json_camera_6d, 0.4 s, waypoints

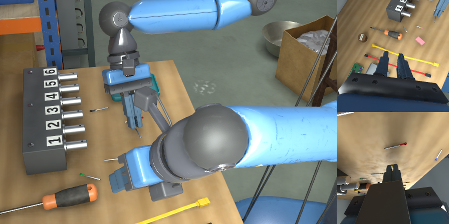R -74 22 1054, 15 96 22, 92 -22 33, 4. L -63 104 730, -53 33 78, 81 -9 58, 24. Camera 710, 4 -78 -62
{"right": {"position": [-0.074, 0.022, 1.054], "rotation": [-0.361, -0.152, 0.920, 0.920, -0.218, 0.325], "gripper": 0.004}, "left": {"position": [-0.063, 0.104, 0.730], "rotation": [-0.265, -0.939, 0.220, 0.808, -0.092, 0.582], "gripper": 0.024}}

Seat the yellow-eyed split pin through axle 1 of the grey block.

{"right": {"position": [-0.080, 0.003, 1.026], "rotation": [-0.514, -0.143, 0.846, 0.857, -0.104, 0.504], "gripper": 0.000}, "left": {"position": [-0.063, 0.103, 0.730], "rotation": [-0.265, -0.939, 0.220, 0.808, -0.091, 0.582], "gripper": 0.024}}
